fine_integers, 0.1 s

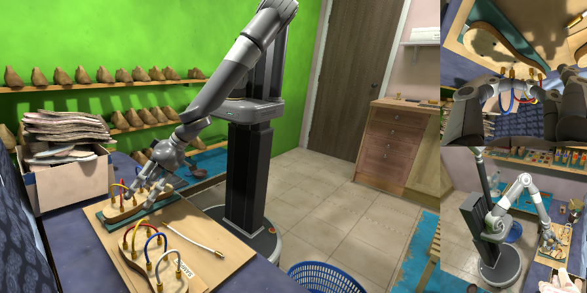R 559 92 106, 43 -40 -81, 69 72 1, 0, tips 0 -14 159, 30 95 176, 0 7 161, -30 95 176. Base. Camera 861 732 498, -66 -66 -36, -71 70 3
55902,9221,10583,9453,23590,-2991,0,0,-1424,15873,3034,9520,17586,0,671,16131,-3034,9535,17591,0,0,0

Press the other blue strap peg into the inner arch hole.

55971,9089,10209,9334,23504,-3106,0,0,48,14960,3034,9477,17606,0,-1581,14517,-3034,9511,17575,6,0,-2
